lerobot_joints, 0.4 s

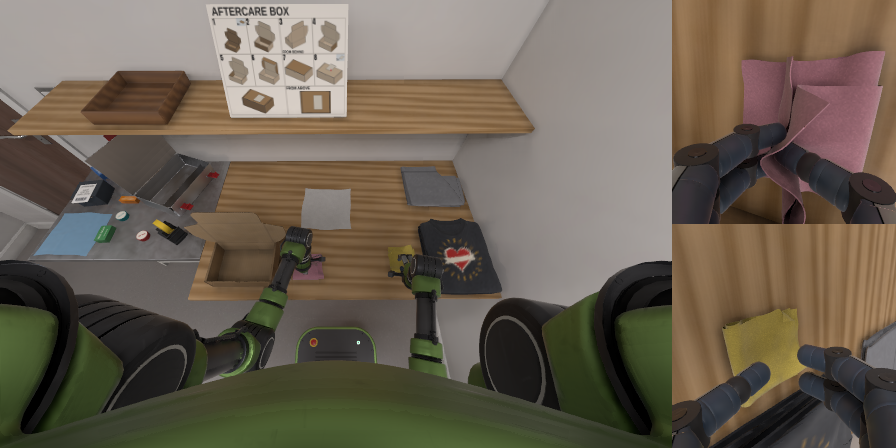R joints 10 -22 114 0 -92 -11, 404 -265 122, 64 0 -77, 77 0 64, 20, tips 0 -19 145, 12 18 146, -12 18 147. L joints -15 -1 87 6 -108 15, 435 125 55, 29 0 -96, -96 0 -29, 0, tips 0 2 140, 12 -7 145, -12 -7 145. Torso joints 786. Base. Head 0 60. Camera 99 0 975, 50 0 -87, 0 -100 0
{"right_j1.pos": 10.5, "right_j2.pos": -22.0, "right_j3.pos": 113.8, "right_j4.pos": -0.1, "right_j5.pos": -91.8, "right_j6.pos": -10.6, "right_grip.pos": 16, "right_thumb_x.pos": 0.0, "right_thumb_y.pos": -18.9, "right_thumb_z.pos": 145.3, "right_index_x.pos": 11.5, "right_index_y.pos": 18.4, "right_index_z.pos": 146.3, "right_middle_x.pos": -11.5, "right_middle_y.pos": 17.9, "right_middle_z.pos": 146.7, "left_j1.pos": -15.0, "left_j2.pos": -1.1, "left_j3.pos": 86.8, "left_j4.pos": 6.0, "left_j5.pos": -108.1, "left_j6.pos": 15.4, "left_grip.pos": 0, "left_thumb_x.pos": 0.0, "left_thumb_y.pos": 1.5, "left_thumb_z.pos": 140.0, "left_index_x.pos": 11.5, "left_index_y.pos": -7.0, "left_index_z.pos": 144.8, "left_middle_x.pos": -11.5, "left_middle_y.pos": -7.5, "left_middle_z.pos": 144.9, "t1.pos": 785.9, "forward.pos": 0.0, "left.pos": 0.0, "turn_left.pos": 0.0, "pan.pos": 0.1, "tilt.pos": 60.1}

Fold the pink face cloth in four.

{"right_j1.pos": 10.5, "right_j2.pos": -22.1, "right_j3.pos": 113.8, "right_j4.pos": -0.1, "right_j5.pos": -91.8, "right_j6.pos": -10.7, "right_grip.pos": 16, "right_thumb_x.pos": 0.0, "right_thumb_y.pos": -18.8, "right_thumb_z.pos": 145.3, "right_index_x.pos": 11.5, "right_index_y.pos": 19.0, "right_index_z.pos": 146.4, "right_middle_x.pos": -11.5, "right_middle_y.pos": 18.4, "right_middle_z.pos": 146.4, "left_j1.pos": -12.6, "left_j2.pos": 10.4, "left_j3.pos": 68.0, "left_j4.pos": 7.7, "left_j5.pos": -111.8, "left_j6.pos": 13.4, "left_grip.pos": 0, "left_thumb_x.pos": 0.0, "left_thumb_y.pos": -10.2, "left_thumb_z.pos": 133.8, "left_index_x.pos": 11.5, "left_index_y.pos": 7.0, "left_index_z.pos": 137.8, "left_middle_x.pos": -11.5, "left_middle_y.pos": 6.3, "left_middle_z.pos": 138.5, "t1.pos": 786.0, "forward.pos": 0.0, "left.pos": 0.1, "turn_left.pos": 0.0, "pan.pos": -0.1, "tilt.pos": 60.1}
